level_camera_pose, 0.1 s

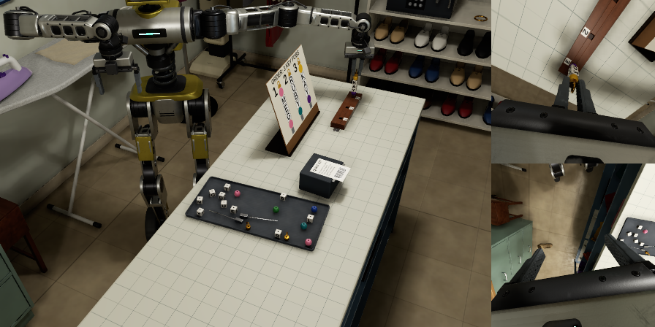R -429 781 1318, 0 100 0, 100 0 1, 110. L 414 970 1715, 0 100 0, -99 0 12, 14. Base. Camera 1113, -2 64 77, 100 4 0
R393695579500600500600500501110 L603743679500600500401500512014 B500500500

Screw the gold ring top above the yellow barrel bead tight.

L603743679500600500408500538030
